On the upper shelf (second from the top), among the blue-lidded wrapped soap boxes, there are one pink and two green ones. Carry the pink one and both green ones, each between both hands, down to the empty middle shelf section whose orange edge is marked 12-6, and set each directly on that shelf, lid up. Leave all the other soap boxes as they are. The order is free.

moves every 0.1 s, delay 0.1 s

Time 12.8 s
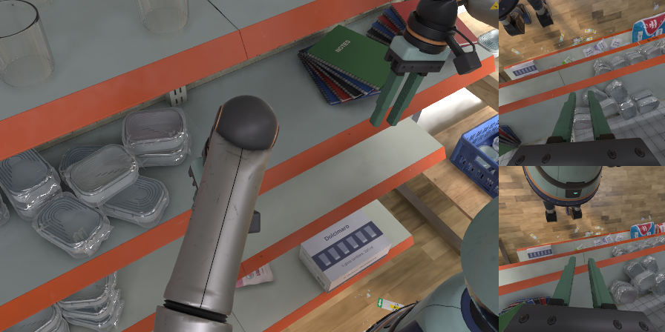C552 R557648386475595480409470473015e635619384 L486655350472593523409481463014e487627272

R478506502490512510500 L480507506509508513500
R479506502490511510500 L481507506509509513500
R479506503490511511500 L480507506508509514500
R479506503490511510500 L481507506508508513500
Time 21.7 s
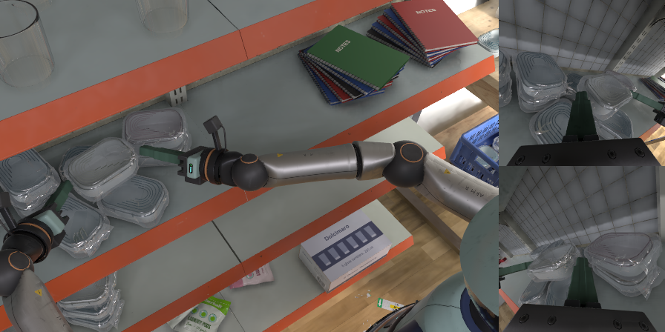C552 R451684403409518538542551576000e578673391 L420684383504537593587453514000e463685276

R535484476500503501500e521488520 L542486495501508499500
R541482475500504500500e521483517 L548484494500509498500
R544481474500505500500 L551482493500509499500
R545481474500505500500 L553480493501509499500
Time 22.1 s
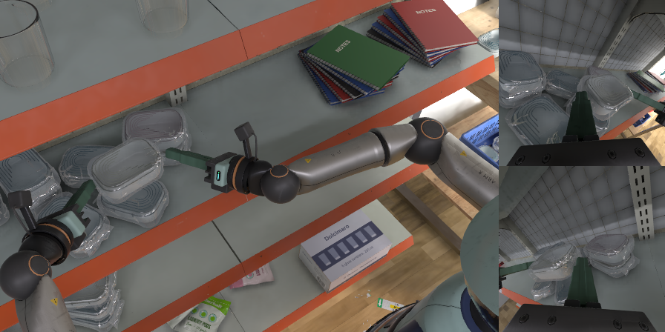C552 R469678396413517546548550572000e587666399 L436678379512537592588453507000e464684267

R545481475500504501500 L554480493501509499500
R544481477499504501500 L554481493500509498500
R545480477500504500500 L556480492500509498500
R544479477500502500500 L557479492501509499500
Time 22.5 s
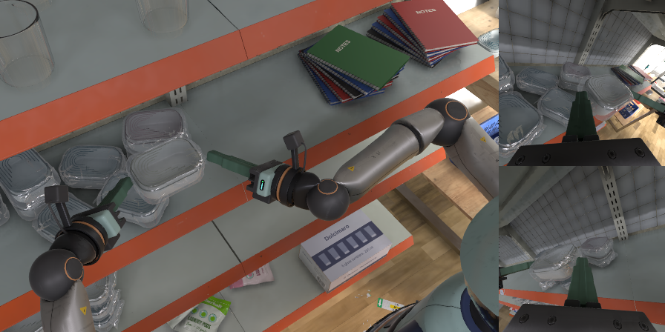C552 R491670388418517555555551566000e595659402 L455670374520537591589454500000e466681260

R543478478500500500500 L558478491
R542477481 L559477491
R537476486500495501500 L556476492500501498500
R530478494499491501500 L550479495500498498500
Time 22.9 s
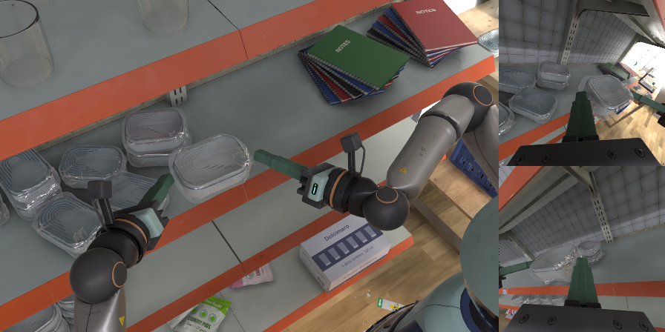C552 R511661382420517557557550565000e605652405 L475660369522536591589454497000e467679256

R522486505499488500500 L544485503500495498500e498492508
R514493512500487501500 L537492509500494499500
R505497508500490501500 L526497509501497499500
hold
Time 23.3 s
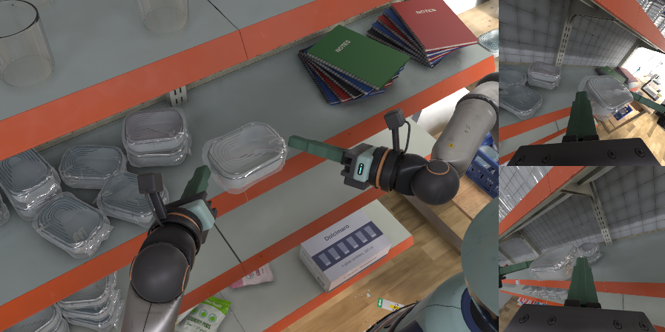C552 R522656386413517547548551571000e621655412 L488655369511537592589454508000e466676259

hold
hold
hold
R494502494 L511502505
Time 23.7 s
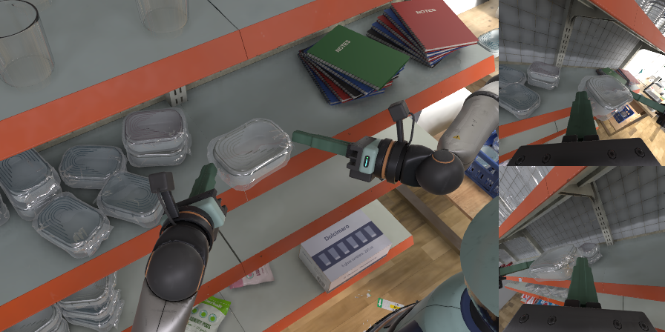C552 R522655387413517546548551572000e622655412 L489655369511536593588454508000e466676259

R494505493e498503499 L510505504e498505505
R494509493e498508499 L510510504e499510505
R494513494e497513499 L510514504e499514505
R493517494e497517500 L510517504e499516504
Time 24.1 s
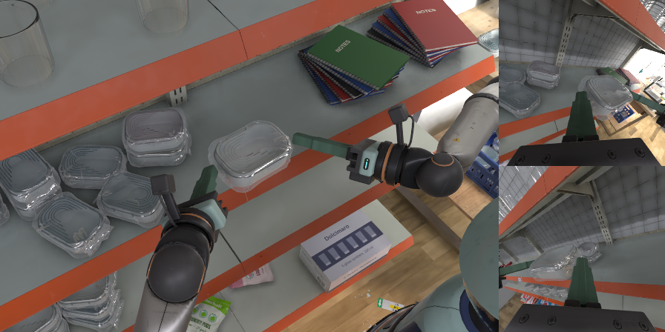C552 R523658387413517546548551572000e622658412 L489658369511536593588454508000e466680259

R494521494e497520500 L510521504e499518503
R494524493e496523501 L510525504e499520502
R494521493e496521500 L510523504e499519502
R493521493e496521500 L510521504e499519503
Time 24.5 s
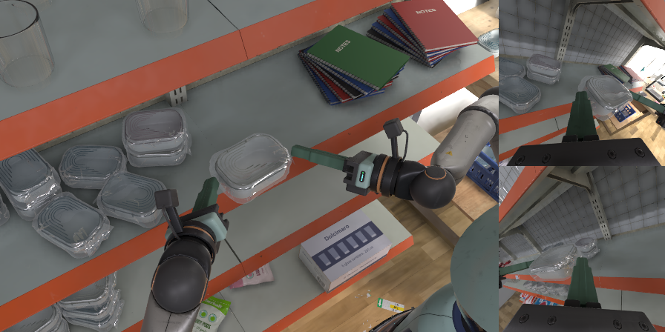C552 R523668387413517546548551572000e622667412 L489668369511537592588454508000e467688257

R494520493e497521500 L510519504e499519505
R494520493e497521500 L510520504e498520505
R494518493e497520500 L510519504e498520506
R494517493e497519500 L510518504e498518505
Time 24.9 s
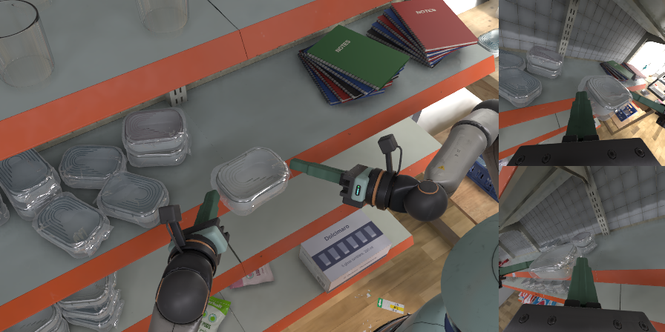C552 R523676387413517546548551572000e622676412 L489676369511536593588454508000e467697258

R494518494e497519500 L510518504e499518505
R493518494e497519500 L510519504e499518504
R493518494e497520500 L510519504e499518504
R494519493e497521499 L510519504e498519505
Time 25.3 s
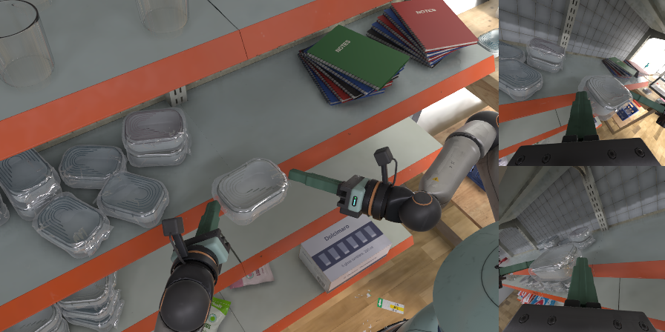C552 R522684387413517546548551572000e622684412 L489684369511536593588454508000e467705257

R494520493e497522500 L510521504e498521506
R494520493e497521500 L510521504e498521505
R494520493e497521500 L510520504e498519505
R494519493e497521500 L510519504e498519505
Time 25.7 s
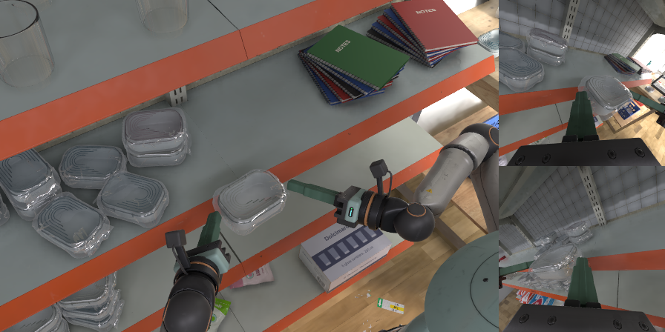C552 R522693387413517546548551571000e622693412 L489693369511536593588454508000e467714257

R494518493e497520500 L510519504e498519506
R494518493e497520500 L510519504e498519505
R494520493e497521500 L510521504e499519504
R493520494e497521500 L510520504e499520505
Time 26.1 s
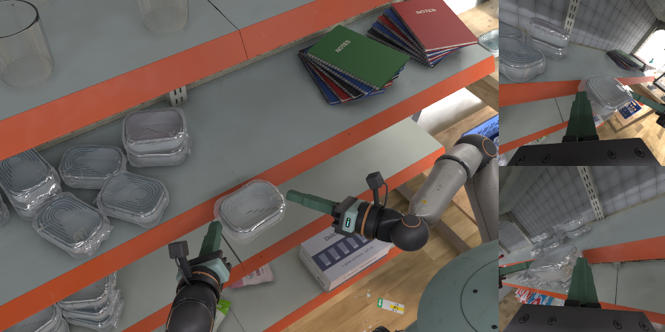C552 R523701387413517546548551571000e622701412 L489701369511536593588454508000e467722257

R493520494e497521500 L510520504e498520505
R494518493e497520500 L510519504e498519505
R494519493e497520500 L510520504e499519505
R494519493e497520500 L510519504e499519505
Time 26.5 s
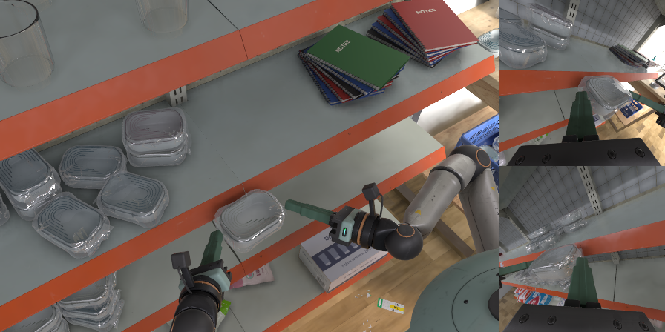C552 R523710387413517546548551571000e622709412 L489710369511536593588454508000e467731258

R494518493e497520500 L510519504e498519505
R494518493e497520500 L510520504e499519505
R494518493e497520500 L510520504e499519505
R494518493e497520500 L510519504e498518505
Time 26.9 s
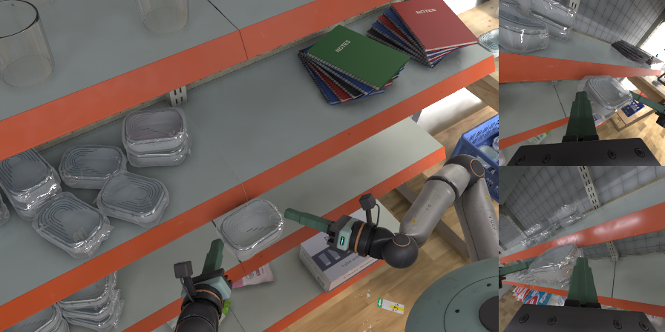C552 R523718387413517546548551571000e622718412 L489718369511536593588454508000e467739258

R494518494e497520500 L510519504e498518505
R493518494e497519500 L510518504e498518505
R493515493e497518499 L510516504e498517507
R494511493e498515498 L510511504e498515509
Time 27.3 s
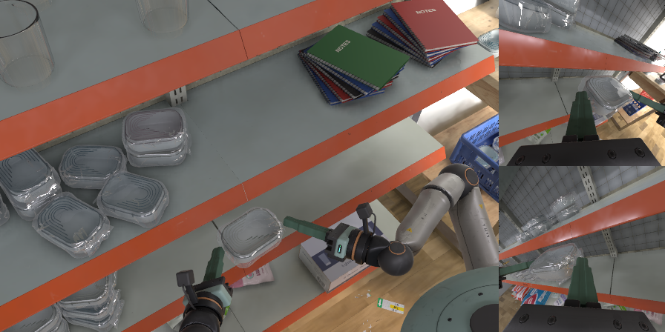C552 R522726387413517546548551572000e622726412 L489726369511536593588454508000e467747258

R494506493e497510499 L510507504e498509508
hold
hold
hold
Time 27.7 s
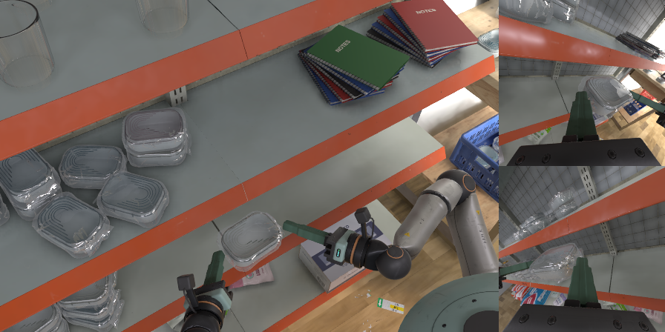C552 R523728387413517546548551571000e622728412 L489728369511536593588454508000e466749259

hold
R499505505500494501500 L517505513500500499500
R505509517500491501500 L525509522500498499500
R511513526500491500500 L531512530501498499500
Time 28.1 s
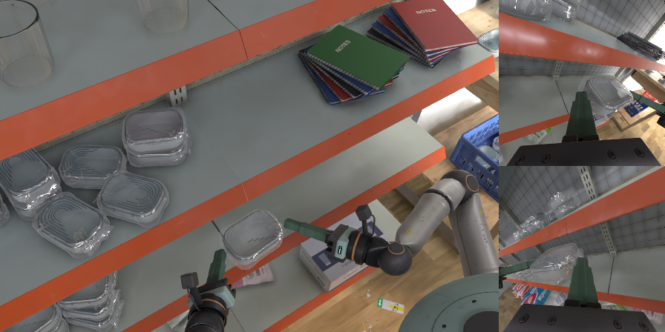C552 R525730392411517543545551573000e629732414 L491730373507537593588454512000e465749263

R514516527500492500500 L533516534501498499500
R518521531 L536520540
R521524532 L538523542501502499500
R522525532 L538525543
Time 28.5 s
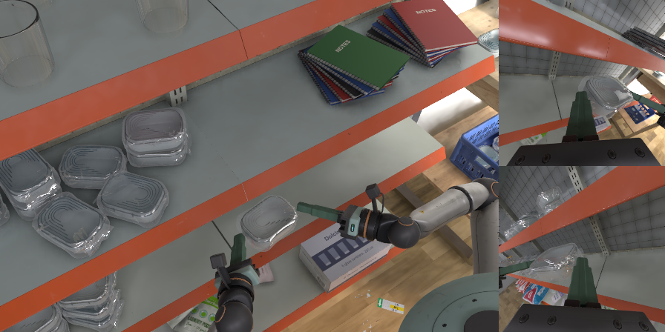C552 R534738408410517539542551575000e651744415 L502737387503537593587454516000e463749280

R523525532 L539525544e504505552
R524525531501498500500 L539525544501504499500e508507552
R524525530 L538525543501505499500e511509549
R523525530500499501500 L538526543501506499500
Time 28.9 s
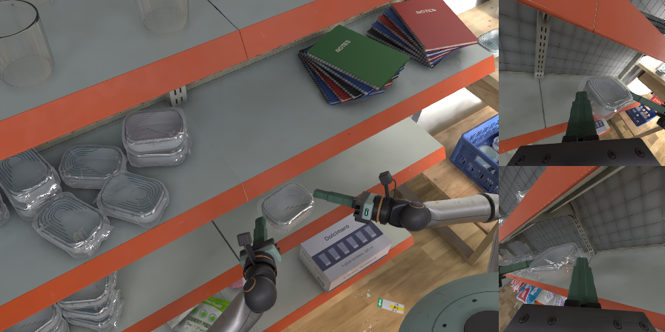C552 R547748425410517540543550575000e670751408 L514748405505537593587453514000e465751301

R523526529500500501500 L538525542501506500500
R524526528500500500500 L538526542501506500500
R524525529500500500500 L538526542501506499500e523514542
R524525529500501501500 L538527541501506499500e523513537
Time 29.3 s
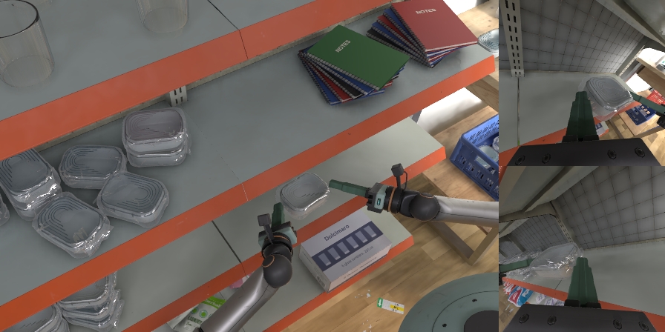C552 R559759440412517543546550573000e682755400 L526759422509537592588453510000e472757318

R523526529499501501500 L538526541501506499500e526514536
R524525529499501500500 L539526541501506500500e529515535
R523524529500501500500 L538525540501506500500e531514533
R523524528500502501500 L538525539501506499500e532512530
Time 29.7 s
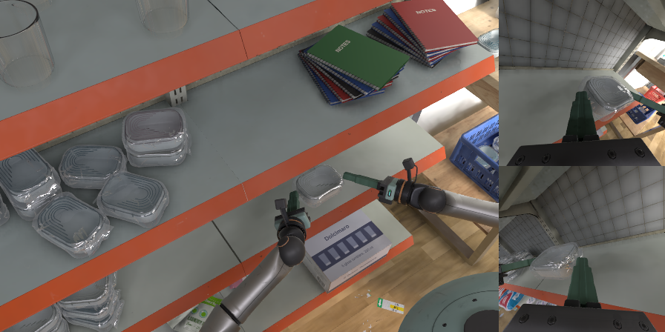C552 R572770455414518548549550571000e687755395 L537770439514537592588454506000e483762332

R523525529500502501500 L538525540501506499500e534509529
R521523527500501501500 L537523537501506499500
R520520527501501501500 L535523535501506500500
R517519523500501500500 L532521531501506500500
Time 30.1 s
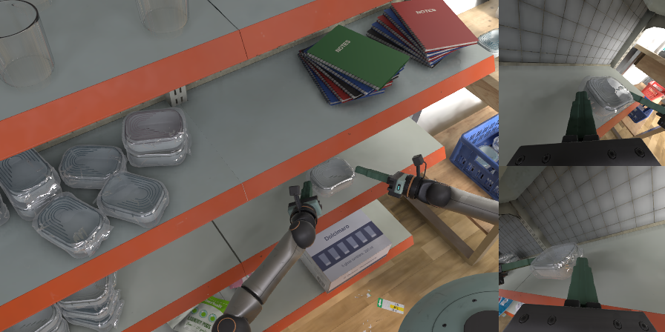C552 R584781469416517552553550568000e688755394 L548781455519537591588453501000e497766342

R515518521500501500500 L531519529501505499500
R512517519500501501500 L528517526501505499500
R511517517500501501500 L527516523
R508515514 L524515520501504499500
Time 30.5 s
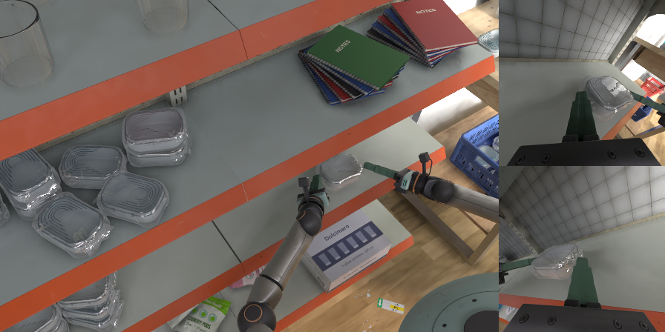C552 R592790479419517555556550566000e686756396 L557789467523537590588453497000e511767349

R505515511500500501500 L521516516501504499500
R500515506e493502507 L516514511
R498514502e493501507 L514514506501502500500
R496512500500499501500 L512513503
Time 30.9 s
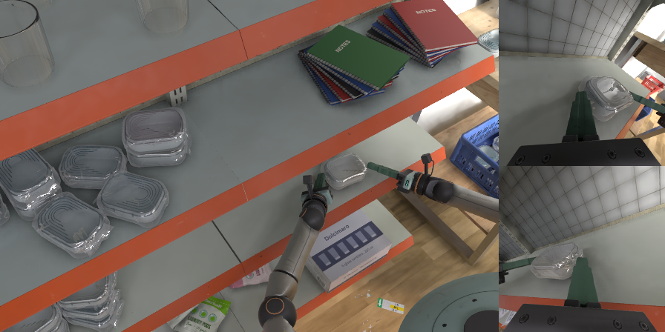C552 R596797484419517557557550565000e684757398 L560796472525537590588453495000e521768352

R494511498 L510512501
R493507497 L509506499
R493507497 L510504499
R493508497
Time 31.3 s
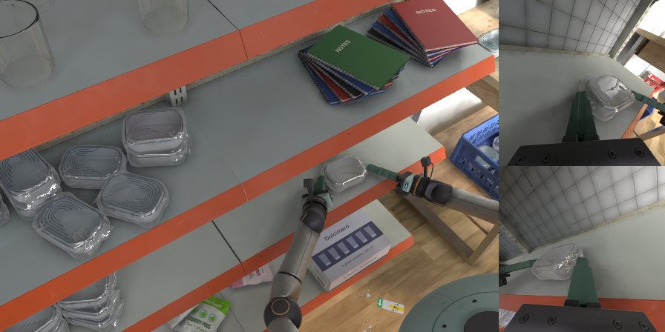C552 R596798484419515557556551565000e683758399 L560800473524536590588453495000e522770352

hold
hold
R497506498 L507499499
R500505499 L503498498
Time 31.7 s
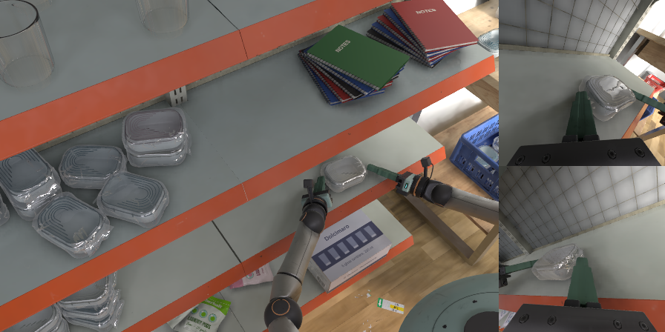C552 R596798484419515557556551565000e683758399 L560800473525536590588453495000e522770352

R504504500 L499497497
R508503501 L494497497
R508494502 L492493498e489492499
R506485502 L494486498e489489499
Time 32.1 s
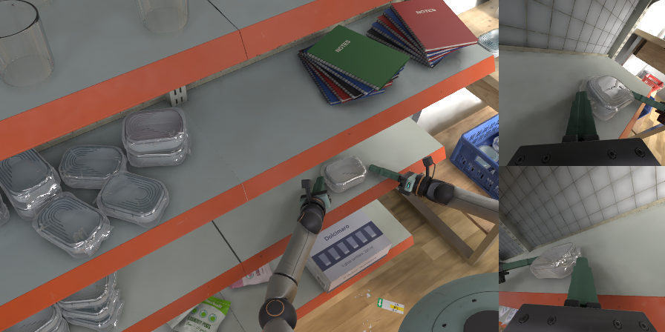C552 R599798485419517556555551566000e684758398 L559798471526536590588453493000e518769351

R504479501 L497479498
R501476499 L497475497
R493478490500499499500 L502472489499499499500
R483485479499498498500 L505472479499497497500
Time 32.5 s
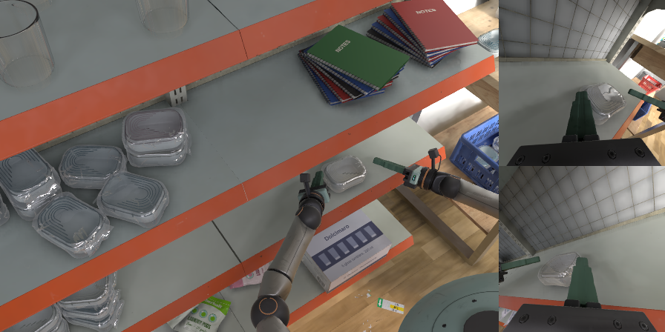C552 R599789483418517555555551566000e687755395 L558788469526536589588452494000e513764350

R472490471499496498500 L506470469499495496500
R464495467498495498500 L504469464498494495500
R459497465498495498500 L502469463498494494500e477493490
R457498464498495499500 L501470463498494494500
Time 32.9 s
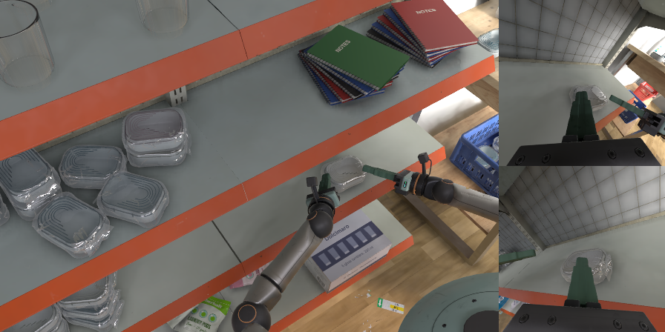C552 R584786469416521550553551568000e687754395 L560774454521537591584446502000e502763346

R457500464498494499500 L500471463498494494500
R458501464498494498500 L499472462497494493500
R458499464499494498500e487512511 L498473463497494493500e492496495
R458499464499495499500e484515513 L497474464497493493500e488489493
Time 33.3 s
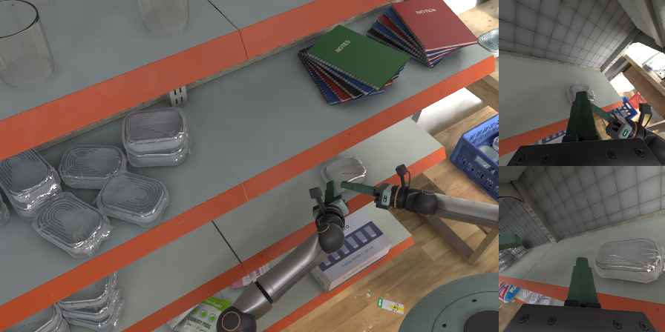C552 R566785453413524542548551571000e683758399 L559761438516538591578439512000e495761342

R459500463498495499500e480511515 L494474463497493493500
R459496463499494499500e478507516 L492473462497494493500
R460496462498494498500e474506517 L490474463497494493500
R460496462498494498500e471507517 L487475463497493493500
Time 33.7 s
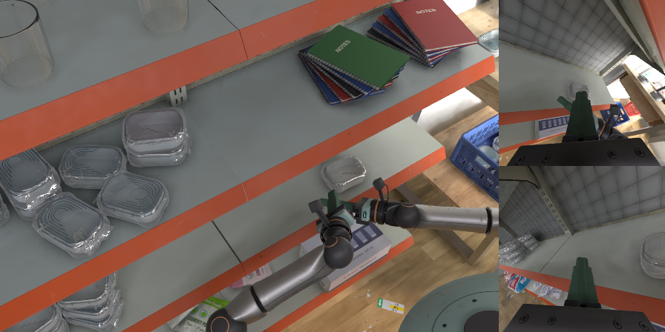C552 R549785437410528534544552574000e673762406 L556750421511539591570431521000e490754338

R462494462499494498500 L483475463497493493500
R465494462499494498500 L480476464496494493500
R469492464499495498500 L478479468496495494500
R474491467498495498500 L477482472497495496500
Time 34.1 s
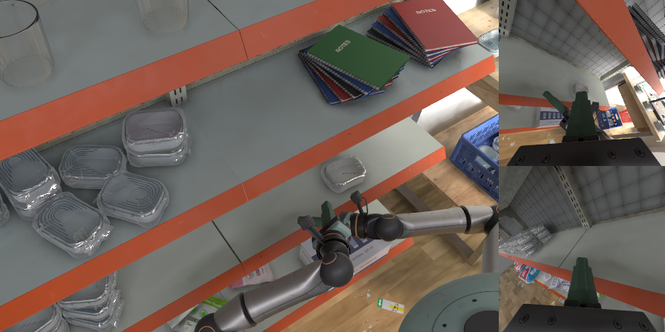C552 R533782420408531526539551576000e659764413 L547739405506542590560426530000e484749333

R479491473499496498500 L477485476498496497500
R484492478500497499500 L480488481498497497500
R491495487 L488494490
L497498497
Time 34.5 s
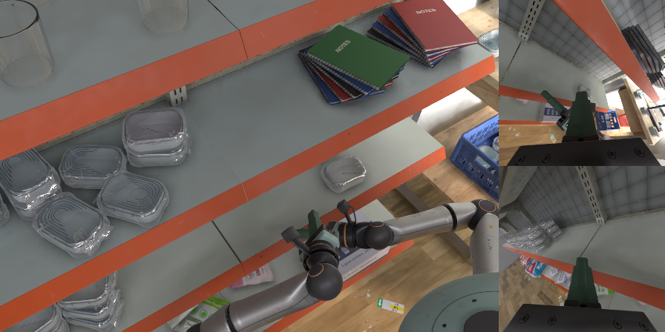C552 R527779410408533521536551578000e651762415 L539734397504544590556425535000e480747328

hold
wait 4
R500500501
hold
hold
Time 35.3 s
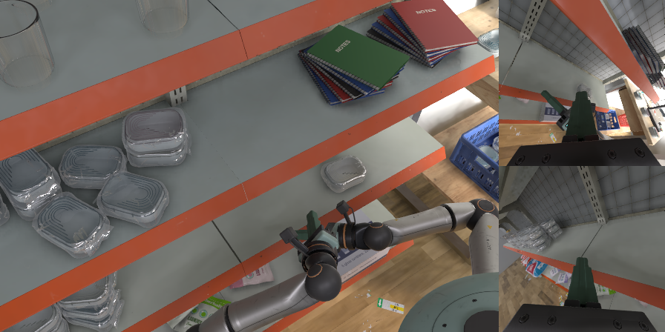C552 R527779411408533521536551578000e651762415 L539734397504544590556425535000e480747328

hold
R500499500 L500499500
R500495500e500493500 L500495500e499493499
R500489500e500487500 L500489500e499487499
R500484500e500483500 L500484500e499483499
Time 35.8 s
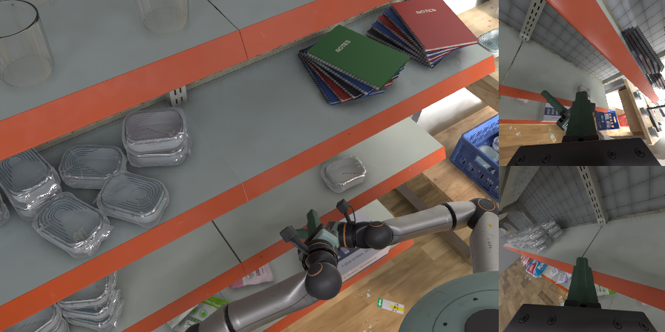C552 R527776411408533521536551578000e651759415 L539732397504544590556425535000e479744328

R500481500499500499500e500480500 L500481500e500480500
R500475500e500476500 L500475500e500476500
R500471500500500500500e500473501 L500471500e501473501
R500474500e500475500 L500473500e501475501
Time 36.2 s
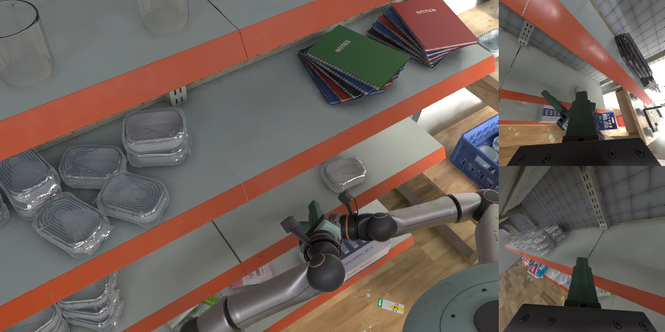C552 R527766411408533521537552577000e651749415 L539721397504544590556425535000e480734328

R500477500e500477500 L500477500e500478500
R500479500e500479500 L500480500e500479500
R500479500e500479500 L500479500e500479500
R500479500e500479500 L500479500e500479500
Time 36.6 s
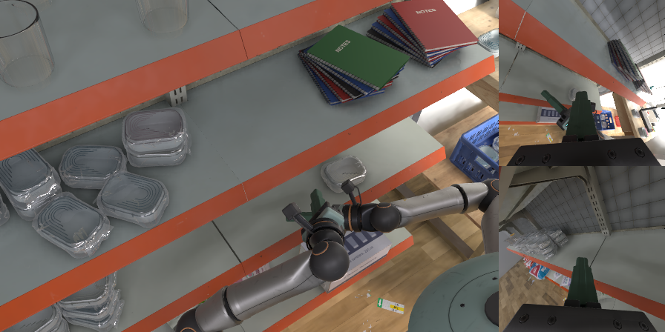C552 R527756411408533521537552577000e651740415 L539711397504544590556425535000e480724328

R500479500e500479500 L500479500e500479500
R500478500e500478500 L500478500e500479500
R500480500e500480500 L500480500e500480500
R500481500e500481500 L500481500e500481500
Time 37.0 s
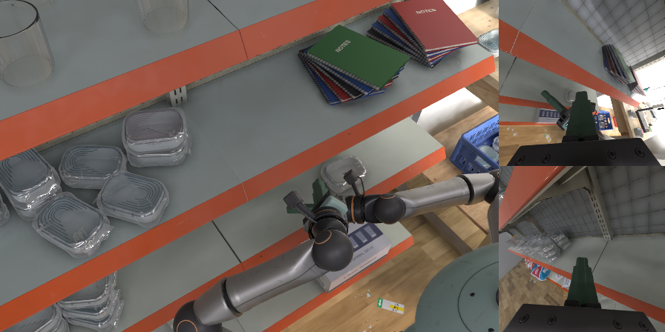C552 R527747411408534521537552577000e651730415 L539702397504544589556425535000e480715328

R500481500e500481500 L500481500e500481500
R500481500e500481500 L500481500e500481500
R500482500e500482500 L500482500e499481500
R500480500e500480500 L500480500e500479500
